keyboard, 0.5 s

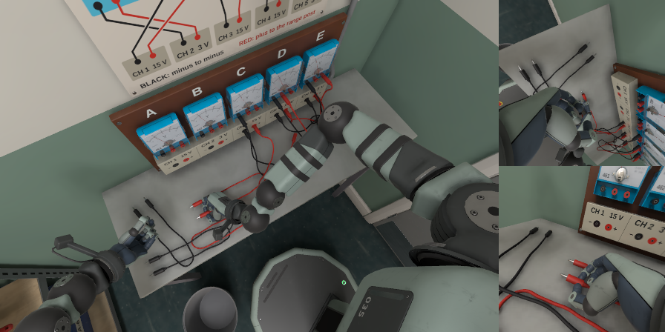R -134 764 158, -53 81 -24, -43 -1 90, 2, tips 15 27 90, 16 47 91, 5 37 59, -8 34 53. L -229 596 112, 53 6 84, 7 -100 2, 12, tips 14 -22 90, 15 -56 92, 5 -37 62, -8 -33 55. Base. Camera 762, -1 93 38, 100 1 0

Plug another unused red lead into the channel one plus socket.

R> a4 r9 s2 x2 thumb 2 10 -4 index 2 -8 -6 middle 0 0 -3 ring 0 0 -3 L> x1
